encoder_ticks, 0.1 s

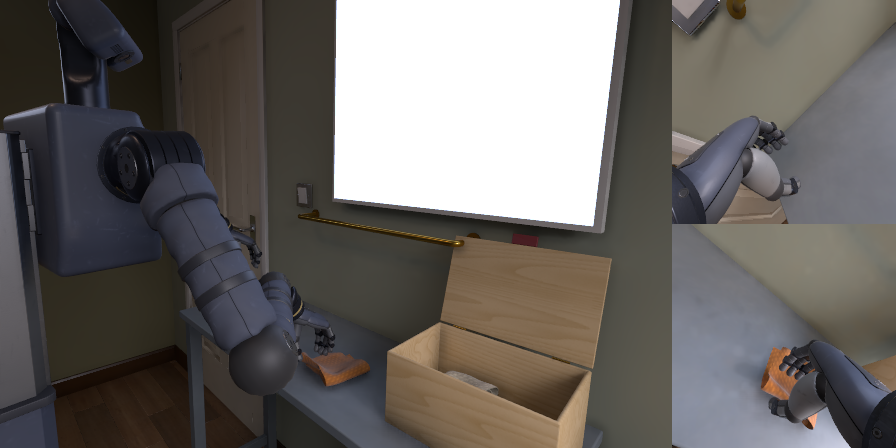R joints 3 39 -40 119 -2 -72 60, 428 -202 44, 3 -1 -100, 99 -14 3, 43, tips 15 18 124, 21 76 125, 4 76 125, -13 76 122, -28 78 110. L joints 76 57 -100 101 49 -37 45, 580 240 153, 6 -2 -100, -94 34 -7, 51, tips 15 -14 124, 21 -80 126, 4 -80 126, -13 -80 121, -28 -82 109. Torso joints 799. Camera -224 -815 506, 77 62 -15, 63 -77 1
2087,2493,1592,3396,2028,1225,2736,43,15,18,124,21,76,125,4,76,125,-13,76,122,-28,78,110,2913,2696,913,3191,2604,1632,2557,51,15,-14,124,21,-80,126,4,-80,126,-13,-80,121,-28,-82,109,799

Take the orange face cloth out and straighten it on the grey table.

2078,2484,1584,3378,2005,1252,2743,43,15,18,124,21,76,125,4,76,125,-13,76,122,-28,78,110,2913,2696,913,3191,2604,1632,2557,51,15,-14,124,21,-79,126,4,-80,126,-13,-80,121,-28,-83,109,799
